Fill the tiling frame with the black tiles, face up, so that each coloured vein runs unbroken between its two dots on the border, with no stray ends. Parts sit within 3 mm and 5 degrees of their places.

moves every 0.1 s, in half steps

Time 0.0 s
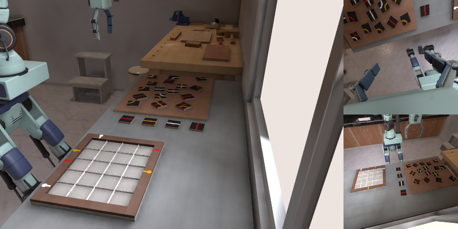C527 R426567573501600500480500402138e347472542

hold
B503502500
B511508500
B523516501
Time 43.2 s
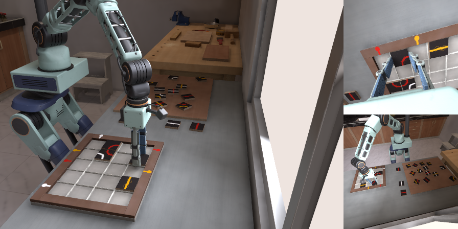C527 R476633439500600500482499402056e433516500

hold
hold
hold
hold
R500482500499502498506
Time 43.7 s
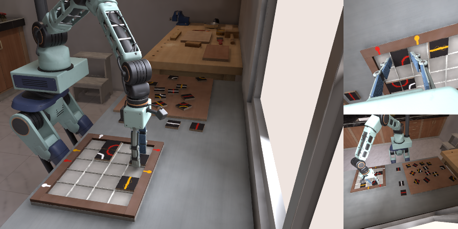C527 R476633439500600500482500402066e433516500

R502466506499504498500
R506460530500510500500
R514468559503516501500
R520474584501522502500
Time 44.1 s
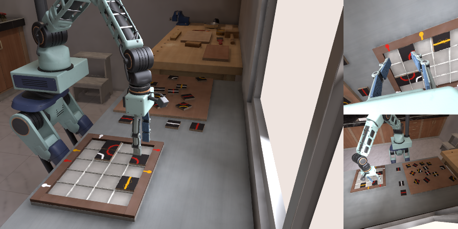C527 R478626447500600500472500404070e432510506

R523478598500526500500
R526484607500526500500
R524488608501526502500
R524490606503528501500
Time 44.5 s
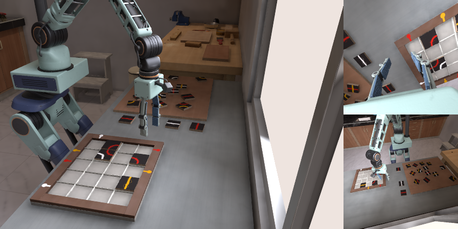C527 R484622470500600499454499411070e434501520

R526492607502528499500
R524494608500528500500
R524494608501526502500e508486571
R524496608503526501500
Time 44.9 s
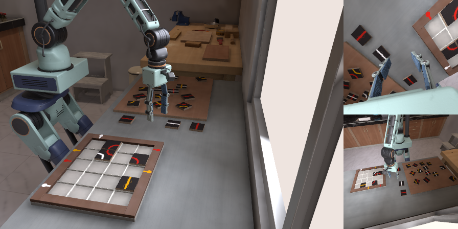C527 R489621494500600500436500423070e435496535

R527496609503526501500
R525498604500526500500
R526500607500528500500
R526500607500528500500
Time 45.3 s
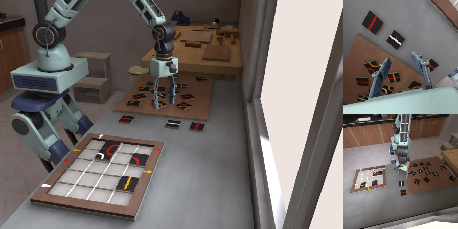C527 R495620517500600500422500438070e435494549

R524500608501528502500
R524500606501526502500
R526502605502526499500
R526502607502526499500
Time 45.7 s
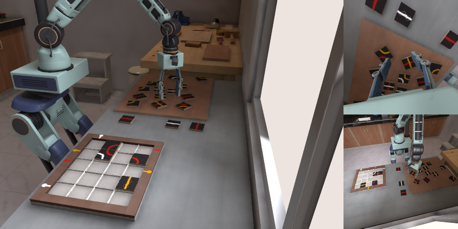C527 R501620540500600500411500455070e435495562

R526504605500526500500
R526504607500528500500
R524506608500528500500e501522565
R524506608502526499500e501526563
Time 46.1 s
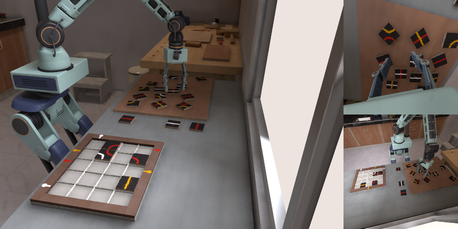C527 R506621564500600499404500474070e436499576

R526508607502526499500
R526510605500528500500
R526512605500528500500
R524514602500526500500
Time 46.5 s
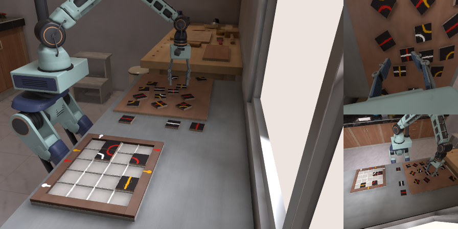C527 R512624587499600500400499494070e437507588

R522516594500526500500
R518518578501522497500
R516520558501518497500
R510518537502512499500
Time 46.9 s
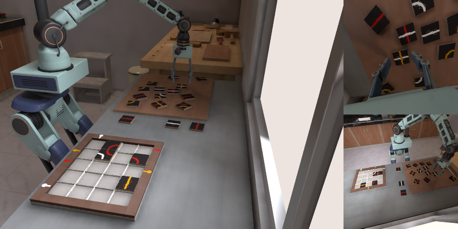C527 R516628602500600499400500510070e438516597

R504516518502506499500
R502510506
R500504500500500500500
hold
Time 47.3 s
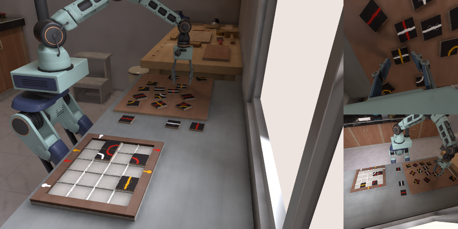C527 R516630604500600500401500511070e439518598

hold
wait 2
R500510500
R499520498
R499520498
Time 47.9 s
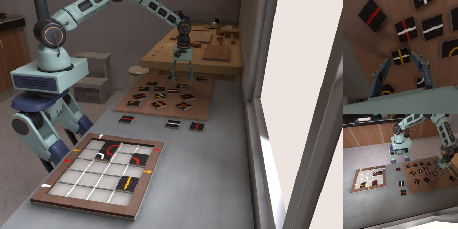C527 R516632604500600500401500511070e439519598

R500512500
R500506500
hold
hold
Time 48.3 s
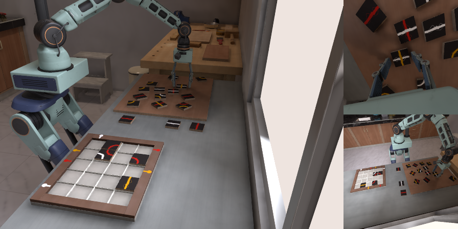C527 R516633604500600500401500511070e440520598

R500500500500500500478
hold
hold
hold
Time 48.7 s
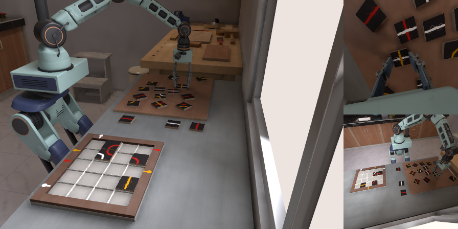C527 R516633604500600500401500511054e440520598

hold
hold
R500500500500500500493
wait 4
R500484500
R497468497500498500500
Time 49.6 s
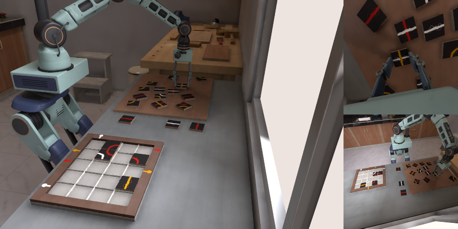C527 R516631604500600500401500511054e439519598

R488462472500492500500
R479466446500486500500
R471474421500482500500
R464480407500480500500
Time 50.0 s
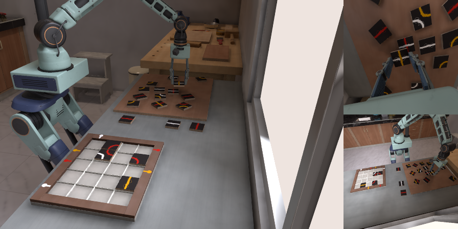C527 R511625591501600500400501500054e436510593

R459484400500478500500
R459488400501478502500
R461490399499478503500e491464455
R462492401498478501500e491468456
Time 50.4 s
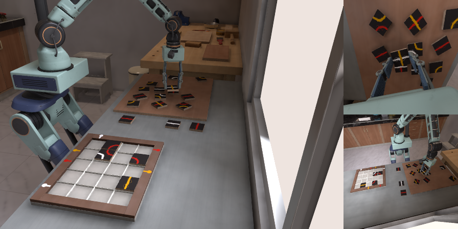C527 R502622568500600500401500483054e433499581

R461494399500478500500e489470451
R461494399500478500500
R461494397498478501500
R459496400498478501500
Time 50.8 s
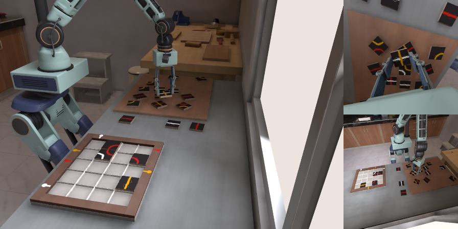C527 R493621547501600500406501467054e431493570

R461498399501478502500
R461496399501476502500
R461496399498476501500
R461498399497478499500
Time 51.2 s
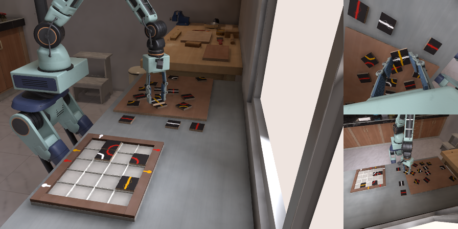C527 R485620525500600500413500451054e429489557

R459500400500478500500
R461500399500478500500
R461498397498478501500
R461498397498478501500
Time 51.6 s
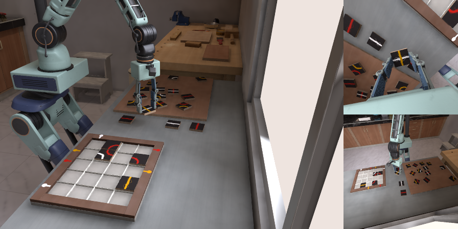C527 R476620503500600500422500437054e428488544

R461500399500478500500
R461502399500478500500
R461502399498478501500
R461502399498476501500
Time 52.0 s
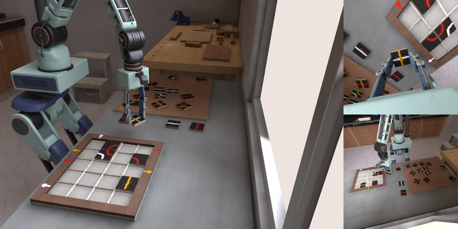C527 R467621481500600500434500425054e426490531

R461502399500476500500
R461502399499478498500
R462504401499478498500
R461504397498478501500
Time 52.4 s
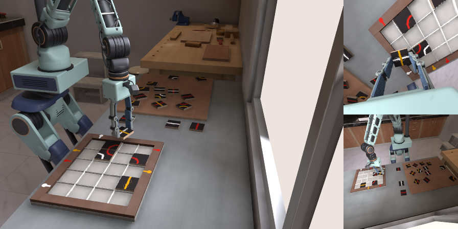C527 R458621459500600500448500414054e424493518

R461506397498478501500
R461506399497478499500e490530440
R460506402499478498500e488532441
R462508401498478501500
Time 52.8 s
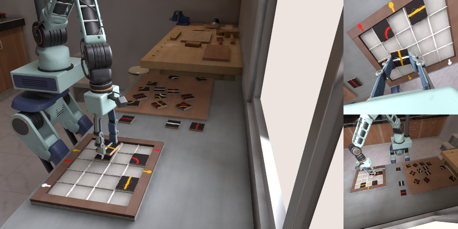C527 R449623437500600501463501407054e421500504

R463512405498478501500
R465514410497478499500
R470516426499482498500
R478516442500486500500
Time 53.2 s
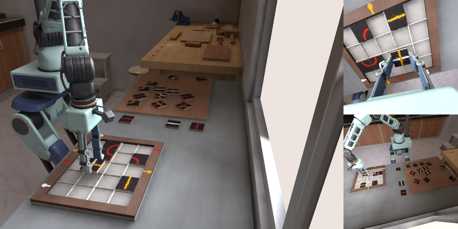C527 R442626419500600501477501403054e417509491

R488516464498490501500
R494512481
R498506494
hold
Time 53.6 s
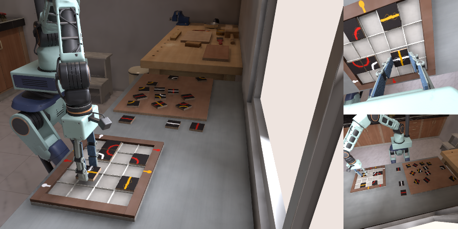C527 R441629415500600500481500402054e416513487

R501500502500498500500
hold
hold
R499508498
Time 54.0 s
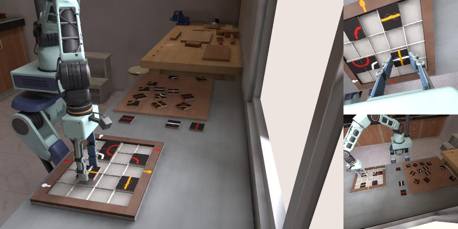C527 R441629415500600500482500402054e416513487

R501516497
R501520497
R500518500
R500514500
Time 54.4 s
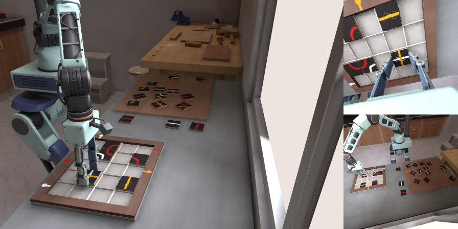C527 R441633415500600500482500402054e417516486

R500508500
hold
hold
R500500500500500500510
hold
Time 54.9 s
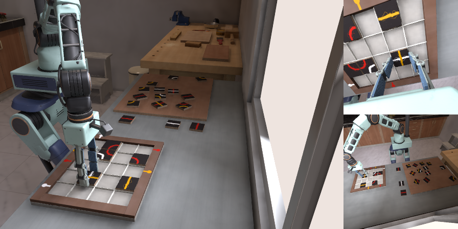C527 R441633415500600500482500402055e417516486

hold
hold
hold
hold
R500486500502500499506
